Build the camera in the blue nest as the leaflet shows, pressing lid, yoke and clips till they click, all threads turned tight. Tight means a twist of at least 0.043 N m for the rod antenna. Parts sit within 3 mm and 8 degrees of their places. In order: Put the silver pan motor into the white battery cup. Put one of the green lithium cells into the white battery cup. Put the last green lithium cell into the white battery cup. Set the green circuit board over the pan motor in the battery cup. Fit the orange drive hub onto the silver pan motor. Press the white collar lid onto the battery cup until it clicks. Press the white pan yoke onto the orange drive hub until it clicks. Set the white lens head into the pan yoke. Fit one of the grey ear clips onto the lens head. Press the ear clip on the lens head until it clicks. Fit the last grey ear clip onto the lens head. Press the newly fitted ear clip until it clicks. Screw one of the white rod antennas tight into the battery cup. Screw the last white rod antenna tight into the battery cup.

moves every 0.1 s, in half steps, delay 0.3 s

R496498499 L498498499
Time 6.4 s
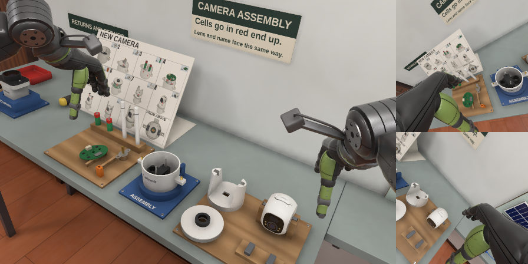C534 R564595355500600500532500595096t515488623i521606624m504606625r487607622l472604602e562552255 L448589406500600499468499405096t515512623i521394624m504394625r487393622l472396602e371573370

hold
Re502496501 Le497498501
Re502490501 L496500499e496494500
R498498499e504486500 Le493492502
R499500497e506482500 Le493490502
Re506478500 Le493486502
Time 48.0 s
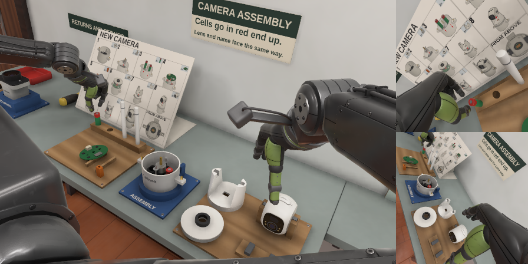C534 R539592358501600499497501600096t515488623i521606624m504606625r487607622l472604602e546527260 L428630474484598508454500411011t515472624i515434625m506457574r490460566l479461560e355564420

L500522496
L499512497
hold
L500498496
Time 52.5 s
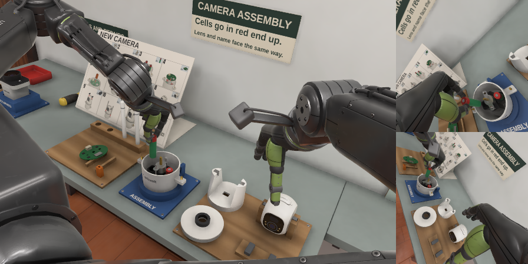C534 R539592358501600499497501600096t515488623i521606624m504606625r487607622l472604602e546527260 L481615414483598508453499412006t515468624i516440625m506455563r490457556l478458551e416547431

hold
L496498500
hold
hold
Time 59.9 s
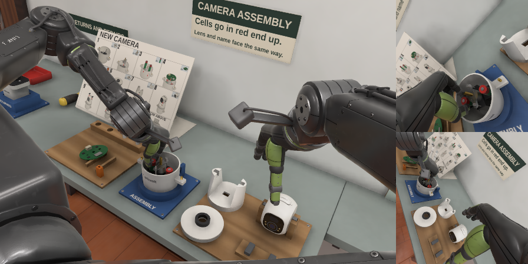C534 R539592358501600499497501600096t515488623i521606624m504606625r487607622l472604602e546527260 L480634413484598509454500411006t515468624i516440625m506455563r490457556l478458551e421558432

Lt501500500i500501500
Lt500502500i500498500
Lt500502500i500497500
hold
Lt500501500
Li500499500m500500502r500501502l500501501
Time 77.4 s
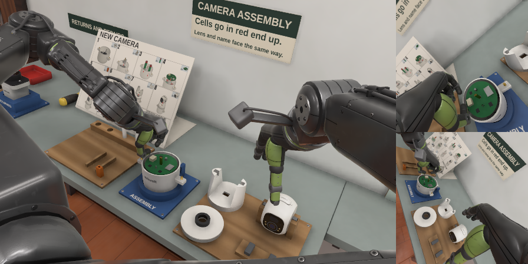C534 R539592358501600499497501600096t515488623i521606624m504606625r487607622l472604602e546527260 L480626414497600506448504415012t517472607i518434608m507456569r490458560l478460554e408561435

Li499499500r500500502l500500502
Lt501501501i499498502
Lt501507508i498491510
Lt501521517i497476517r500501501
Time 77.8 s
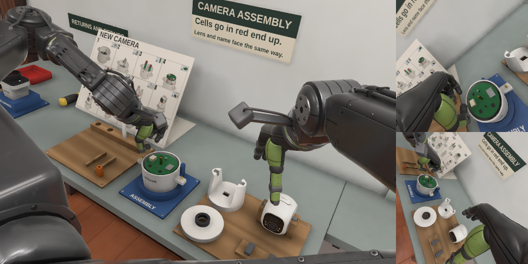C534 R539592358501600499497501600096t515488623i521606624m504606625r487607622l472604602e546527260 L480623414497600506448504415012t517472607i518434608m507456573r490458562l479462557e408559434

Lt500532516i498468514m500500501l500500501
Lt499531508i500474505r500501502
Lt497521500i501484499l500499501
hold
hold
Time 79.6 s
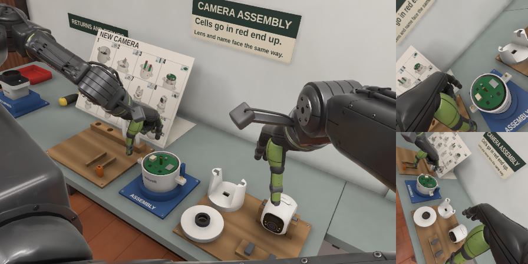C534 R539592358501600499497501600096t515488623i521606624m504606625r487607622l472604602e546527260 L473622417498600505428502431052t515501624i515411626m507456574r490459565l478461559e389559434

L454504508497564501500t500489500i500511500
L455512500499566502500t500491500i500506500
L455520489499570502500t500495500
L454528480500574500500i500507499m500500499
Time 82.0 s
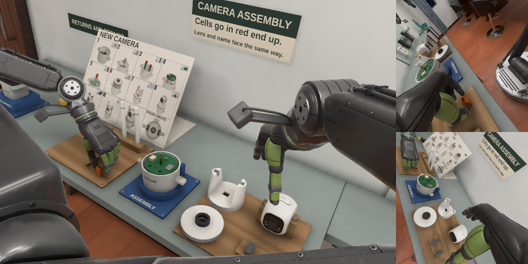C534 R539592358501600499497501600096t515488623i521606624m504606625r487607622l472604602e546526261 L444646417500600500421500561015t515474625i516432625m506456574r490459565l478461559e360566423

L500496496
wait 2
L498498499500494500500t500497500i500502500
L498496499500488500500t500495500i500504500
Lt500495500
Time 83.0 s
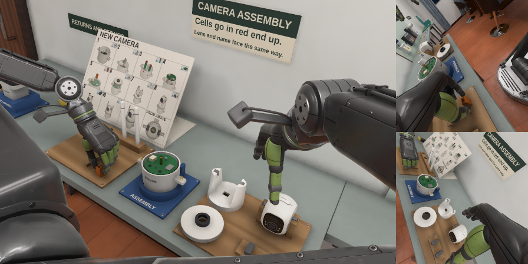C534 R539592358501600499497501600096t515488623i521606624m504606625r487607622l472604602e546526261 L444646417500600500418500557010t515470625i516435625m506456574r490459565l478461559e359566423

L499498497t500497499i500503499
Lt500493497i501508497m500500498r500500499l501500498
Lt501488495i502512495m501500497r500500497
Lt501487496i502512496l501500497
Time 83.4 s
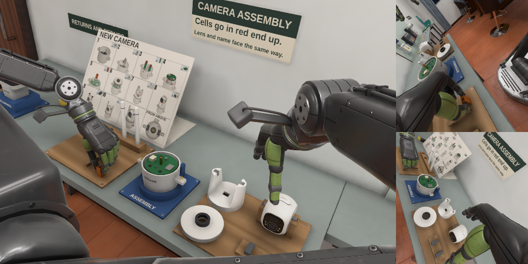C534 R539592358501600499497501600096t515488623i521606624m504606625r487607622l472604602e546526261 L444646417500600500418500557004t515466625i516438626m506456574r490459565l478461559e359566423

L499494497t501487496m500500497r500500497
L500476500m500500497r500500497l500500498
L502454501m500500497l500500498
L507438503m500500497r500500497l500500498
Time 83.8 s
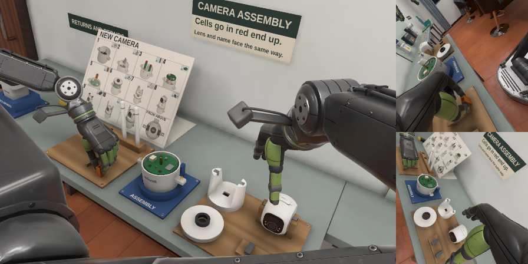C534 R539592358501600499497501600096t515488623i521606624m504606625r487607622l472604602e546526261 L444646417500600500418500557003t515466624i516440625m507456572r490459563l479461557e359566423

L515428510
L528426522m500500497r500499497l500499498
L543430532
Re498500499 L558434533m500500497l500499498e555472530
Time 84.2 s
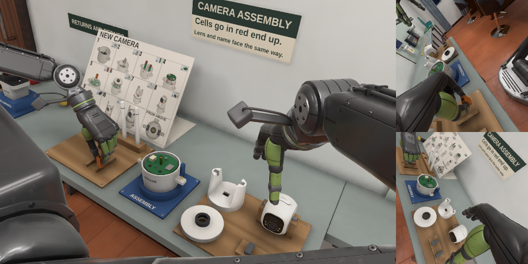C534 R539592358501600499497501600096t515488623i521606624m504606625r487607622l472604602e546526261 L445635418500600500418500557003t515465624i516439625m507456568r491460560l479461554e357565421

L567440526m500500497r499499498l500499498
L575452501
L582468476500496500500
L583482457500494500500e575474523
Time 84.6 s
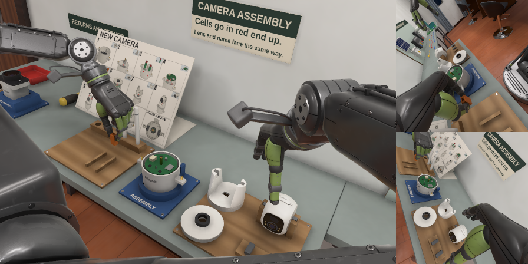C534 R539592358501600499497501600096t515488623i521606624m504606625r487607622l472604602e546526261 L456621425500600500418500557003t515465624i516439625m507456565r491459557l479459552e364561425

L580492448501494498500e573472517
L575498445501494498500
L567502449501494498500
L546516464
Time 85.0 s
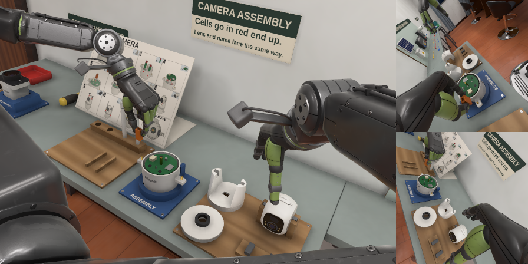C534 R539592358501600499497501600096t515488623i521606624m504606625r487607622l472604602e546526260 L471615421499600499416500555003t515465624i516439625m507456563r490458556l478459551e379556431

L522526481
L507520492
hold
hold
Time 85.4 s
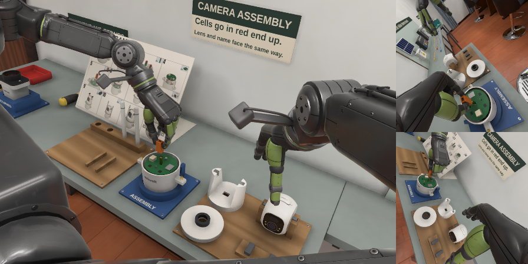C534 R539592358501600499497501600096t515488623i521606624m504606625r487607622l472604602e545526260 L486618410500600500415500552003t515465624i516439625m507456563r490458556l478459551e393552433

hold
hold
hold
hold
L496500500
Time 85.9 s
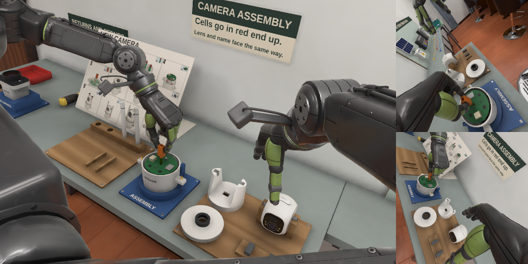C534 R539592358501600499497501600096t515488623i521606624m504606625r487607622l472604602e545526260 L487619410500600500415500552003t515465624i516439625m507456563r490458556l478459551e395553434

hold
hold
hold
L498498499497498497500
L497498501496498494500
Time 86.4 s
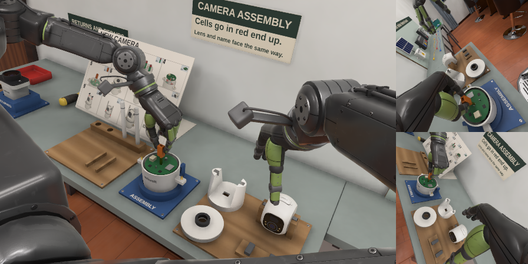C534 R539592358501600499497501600096t515488623i521606624m504606625r487607622l472604602e545526260 L487620410500600500415500552003t515465624i516439625m507456563r490458556l478459551e395554434

L497500501t502488496m500499499r500499500l500499500
L499500497
L499502497
L499504497
L498508499
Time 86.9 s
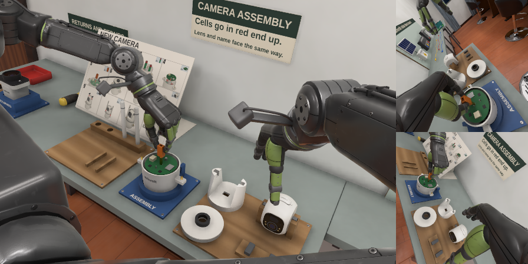C534 R539592358501600499497501600096t515488623i521606624m504606625r487607622l472604602e545526260 L486620411503600498414503551003t515465624i516439625m507456563r490458556l478459551e393555434

L498510499
L499506497
hold
hold
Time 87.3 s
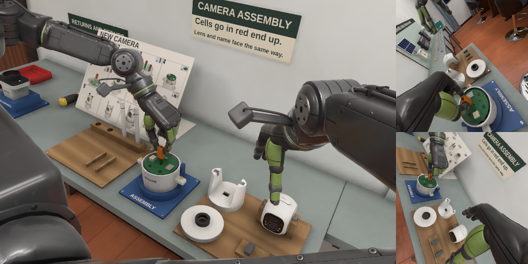C534 R539592358501600499497501600096t515488623i521606624m504606625r487607622l472604602e545526260 L487621410503600498414503551003t516465624i516439625m507455562r490457556l478458551e393555434

hold
L498506499
L498514499
L498518499
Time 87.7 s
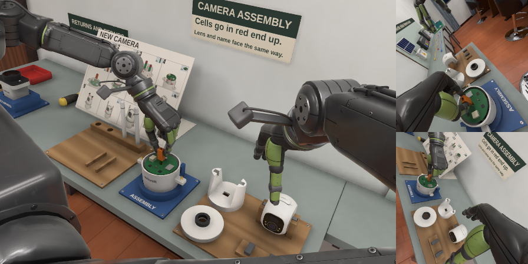C534 R539592358501600499497501600096t515488623i521606624m504606625r487607622l472604602e545526260 L487622410503600498414503551003t516465624i516439625m507455562r490457556l478458551e393556434

L500516500e508504501
L499510497e506498500
hold
hold
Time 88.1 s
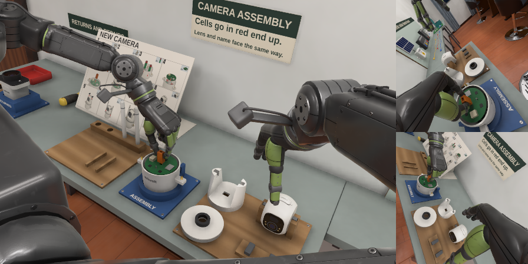C534 R539592358501600499497501600096t515488623i521606624m504606625r487607622l472604602e545526260 L486625410503600498414503551003t516465624i516439625m507455562r490457556l478458551e394557434

hold
R499498497
R502498494500502500500
R508496490501504498500
R517494485501508498500
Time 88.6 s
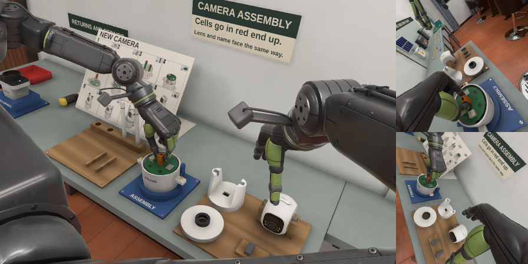C534 R539592358501600499497501600096t515488623i521606624m504606625r487607622l472604602e545526260 L487627410503600498414503551003t516465624i516439625m507455562r490457556l478458551e394557434

R523494479500510500500
R528494472500514500500
R534492468501516498500e490500470
R538492463501520498500e487498467
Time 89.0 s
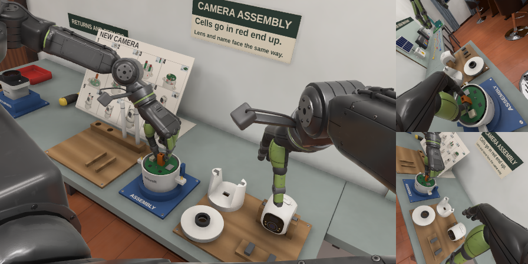C534 R541591357502600500499500600096t515488623i521606624m504606625r487607622l472604602e545527258 L487627410503600498414503551003t516465624i516439625m507455562r490457556l478458551e394557434

R540492458500522500500e487504463 L498498499
R540494451502524501500e485510456
R541496449502524501500e485514451
R540498447503526503500e484518453
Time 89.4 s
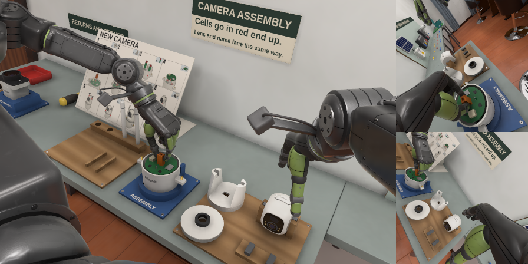C534 R548590351502600500510500599096t515488623i521606624m504606625r487607622l472604602e543527251 L487627410503600498414503551003t516465624i516439625m507455562r490457556l478458551e394557434

R539502444504528506500e485526451
R534506445505528508500e485530451
R528510449505528508500e486536454
R523516451506526511500e487544456
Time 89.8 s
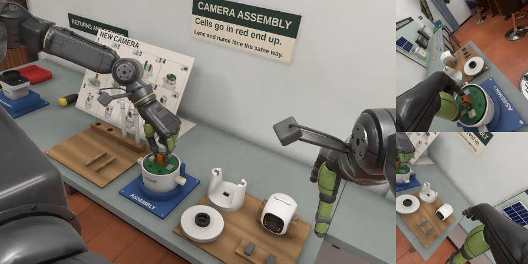C534 R558590339500600502530498595096t515488623i521606624m504606625r487607622l472604602e540531241 L487627410503600498414503551003t516465624i516439625m507455562r490457556l478458551e394557434

R515520456508526514500e489550461
R509524467507524516500e493556467
R500530478509520516500e496556477
R494534489510518519500e500564483
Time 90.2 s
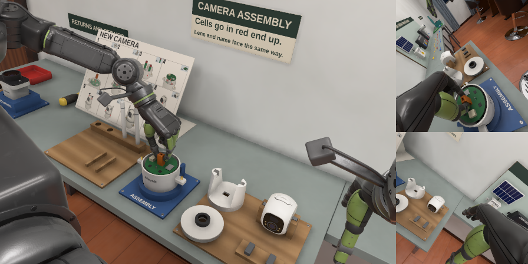C534 R564592329495600507548497588096t515488623i521606624m504606625r487607622l472604602e536540230 L487627410503600498414503551003t516465624i516439625m507455562r490457556l478458551e394557434

R486534503510514519500e505566491
R477536515508512518500e513570501
R470536527508508518500e515574512
R463528539508504518500e523570524
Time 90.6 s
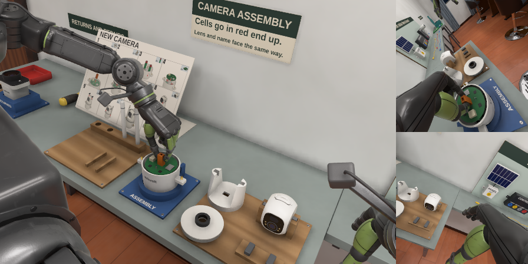C534 R565599323482597517564498577096t515488623i521606624m504606625r487607622l472604602e535553223 L487626410503600498414503551003t516465624i516439625m507455562r490457556l478458551e394557434

R457526550504500517500e526564532
R452518558504496512500e530552544
R448516563503492510500e532548555
R442512566501490509500e533538558
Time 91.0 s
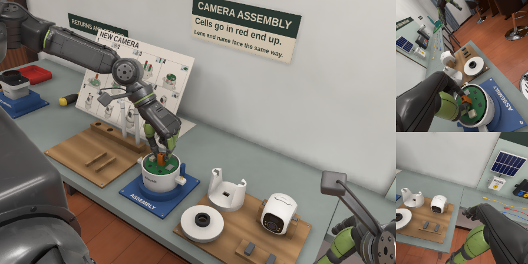C534 R559607329470592524568503573096t515488623i521606624m504606625r487607622l472604602e538568226 L487627410503600498414503551003t516465624i516439625m507455562r490457556l478458551e394557434

R441504565500490506500e533528564
R439500564497490501500e534516567
R438498560497488497500e533500571
R440496554496486494500e529492574
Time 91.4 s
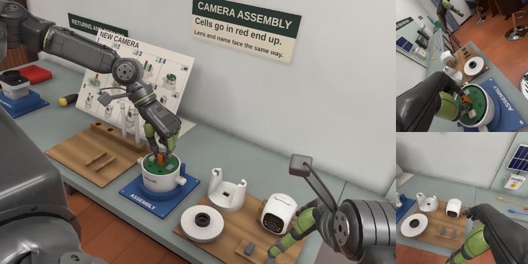C534 R548611343461589524564507576096t515488623i521606624m504606625r487607622l472604602e545578237 L487626410503600498414503551003t516465624i516439625m507455562r490457556l478458551e394557434

R444496549495488492500e527486575
R447496544494488489500e524478571
R451496537492488486500e520468570
R458494531493490484500e516464564
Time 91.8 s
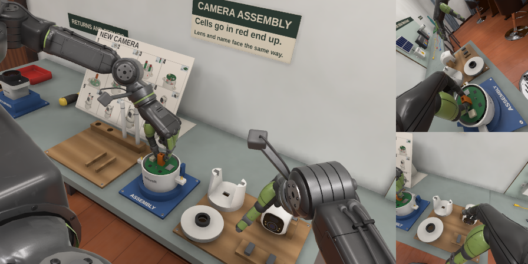C534 R536611356460590518557509582096t515488623i521606624m504606625r487607622l472604602e552579252 L487627410503600498414503551003t516465624i516439625m507455562r490457556l478458551e394557434

R465496523492492482500e512462558
R471496519493494480500e508454557
R479496515495494481500e506452552
R485498511495496481500e499456547
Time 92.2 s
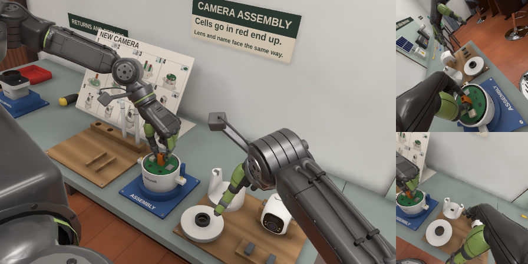C534 R526611365468594510551508586096t515488623i521606624m504606625r487607622l472604602e557573267 L487627410503600498414503551003t516465624i516439625m507455562r490457556l478458551e394557434

R490494509495496481500e497456542
R493496506495496481500e498462533 Lt502489497i502513496
R496496505496498483500e494460532
R499496504498500484500
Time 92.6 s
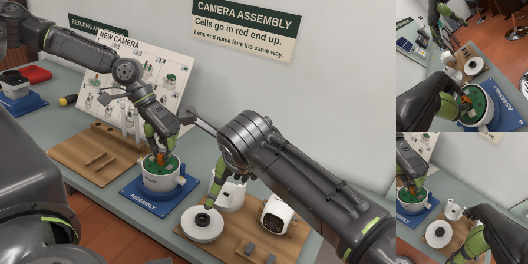C534 R522610368480598505548505587096t515488623i521606624m504606625r487607622l472604602e558563278 L486627410503600498414503551003t516465624i516439625m507455562r490457556l478458551e394557434

R500498500499500487500e495474519
R500494500500498489500
R501496498498500493500e496480509
R501498498498500495500e496486509
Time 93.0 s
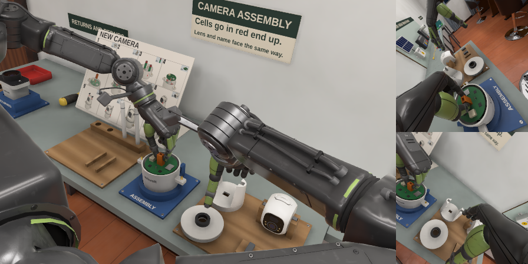C534 R521610370495600501548502588096t515488623i521606624m504606625r487607622l472604602e557555285 L486627410503600498414503551003t516466624i516440625m507455562r490457556l478458551e394557434

Re499492504
hold
hold
R492518505500502500500t500503501i500497501m500496500r500497500l500498501 Lt500490497i501510497
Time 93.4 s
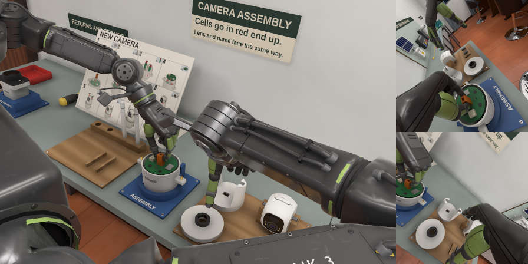C534 R522610370501600500547500588096t515488623i521606624m504606625r487607622l472604602e556551287 L486627410503600498414503551003t516466624i516440625m507455562r490457556l478458551e394557434

R482540512500506500500t500512501i500488501m500488500r500488500l500491505 Lt500496499i500504499
R474560518500508500500m500488500r500488500 Lt500501500i500499500
R471572521503510499500t500513500i500488500m500488500r500489500 L500494500t500503500i500497500
R472576521503510499500t500511500i500490500m500488500r500488500l501489503e488548560 L499474497t500505500i500496500
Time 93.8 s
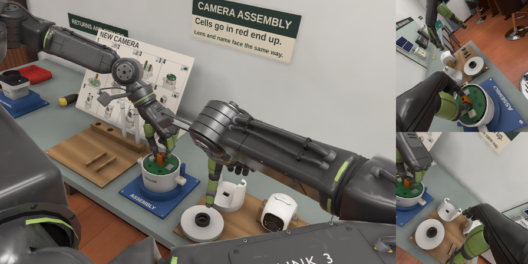C534 R521611371501600500548500588096t515488623i521605624m504606625r487606622l472604602e556551289 L486627410503600498414503551003t516466624i516440625m507455562r490457556l478458551e394557434

R476572517t500512500i500488500m500488500r500488500l501489502e488544549 L496452499500498500500t500508500i500493500m500501504r500501502l501502502
R484558507500504500500t500507500i500489500m500488500r500488500l500488501e490538532 L479440505500492500500t500506500i500495500m500501506r500502506l500501503
R493542502t500505500i500496500m500495500r500495500l500498499e497528514 L459438512500484500500i499497500r500501505l501502505
R496522499t500504500i500496500m500496500r500496500l499498499 L434452522502476501500i499500500m500500506r500501503l500501503
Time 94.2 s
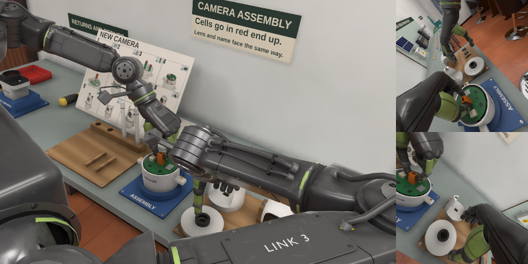C534 R516626376502600500554499584071t515504624i521590626m504590625r488591622l472593608e554560300 L487625411503600498414503551008t516469624i516437625m507455562r490457556l478458551e394556434

R499504497i500498500l500499500 L414462529501468503500t499500500m500500506r500500502
Rt500500499i500499500m500499500 L406470532501466503500r500500502l500500502
Rt500510499i500494499m500496499 L408470533499466502500r500500502
R501498498t500501500i500499500m500499500 L410470534501464503500m499500502r500500502
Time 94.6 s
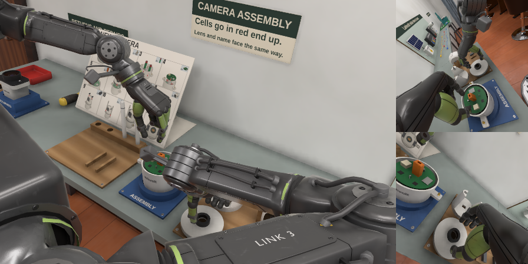C534 R514636377501600500555499583053t515512624i521580626m504580625r488581622l473584609e553566305 L478613414503600499409503541015t516474624i515432626m507456568r490459561l478460556e382553431

Rt500510499i500495499m500497499 L410470534501464503500r500500502l500500502
Rt500497500i500503500m500502500 L409470531501466503500r500500502
L409470531500466504500
Rt500495501 L408470533500464504500r500501501l501501501
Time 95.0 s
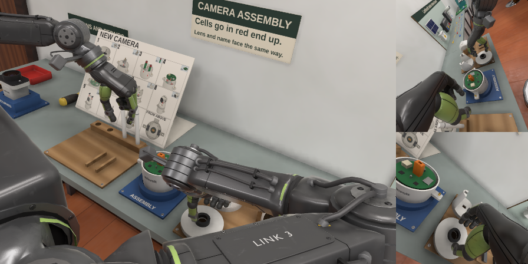C534 R514636377502600500555499583043t515518624i521576625m504577625r488579622l473581609e553566305 L458606421503600499401503516015t515474624i515432626m507456573r490459564l478460557e358559422

L408470533499464502500e453554443
L410470532499466502500e466552450
L416470529499470504500e477540461
L431476523500476504500
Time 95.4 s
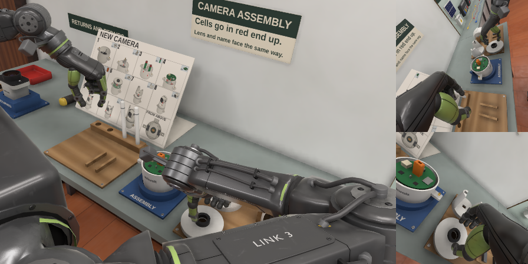C534 R514636377502600500555499583047t515516624i521578625m504578625r488579622l473581609e553566305 L438600429501600500401501489015t515474624i515432626m506457574r490459566l478460559e343570409

L453482516501482503500
L476490508501490503500
L493494502
hold
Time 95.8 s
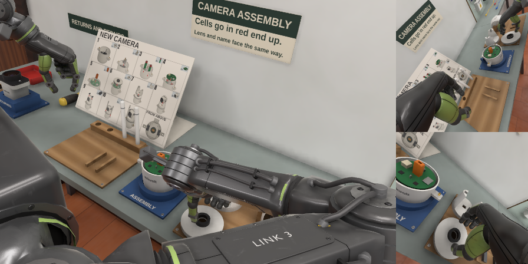C534 R514636377502600500555499583048t515515624i521578625m504579625r488579622l473581609e553566305 L421595435501600500405500467015t515474624i515432626m506457574r490460566l479461560e337579399

L501496498500500500500
hold
hold
L500498496
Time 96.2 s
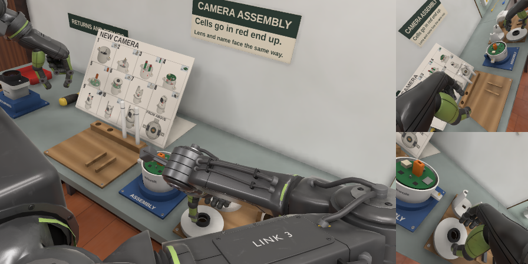C534 R514636377502600500555499583048t515515624i521578625m504579625r488579622l473581609e553566305 L417594437500600500407500463015t515474624i515432626m506457574r490460566l479461560e336580398

hold
L501496496
L501496496
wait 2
R501512498502500501500
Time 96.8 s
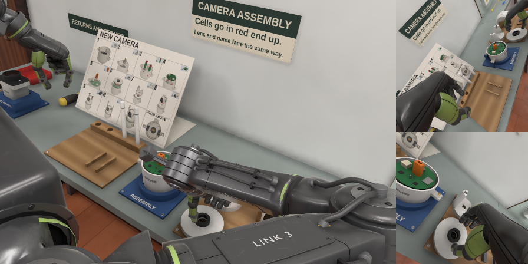C534 R514636377502600500555499583048t515515624i521578625m504579625r488579622l473581609e553566305 L417594437500600500407500463015t515474624i515432626m506457574r490460566l479461560e336580398

R503528499
R503532497
R501526496
R499516497
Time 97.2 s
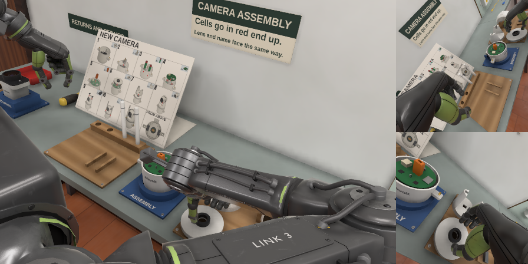C534 R514638378501600501555499583048t515515624i521578625m504579625r488579622l473581609e553567305 L417594437500600500407500463015t515474624i515432626m506457574r490460566l479461560e336580398

hold
hold
hold
hold
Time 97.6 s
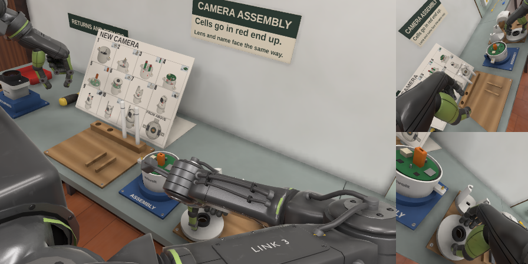C534 R514643378501600501555499583048t515515624i521578625m504579625r488579622l473581609e553571305 L418594437500600500407500463015t515474624i515432626m506457574r490460566l479461560e336580398

R501498496
hold
R501498496
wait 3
Rt500506500i500495500m500496500r500495500l500495500
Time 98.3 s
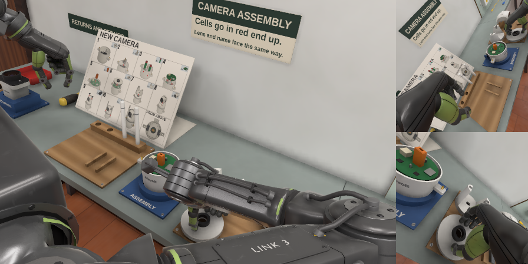C534 R514643377501600501555499583048t515515624i521578625m504579625r488579622l473581609e553571304 L417594437500600500407500463015t515474624i515432626m506457574r490460566l479461560e336580398

hold
Rm500496500r500495500l500495500
Rt500505500i500496501m500496501r500495500l500495500
Rt500504500i500496501m500496501r500495500l500495500
Rt500504500i500495500m500495500r500495500l500495500
Rt500501500i500493500m500494500r500495500l500495500
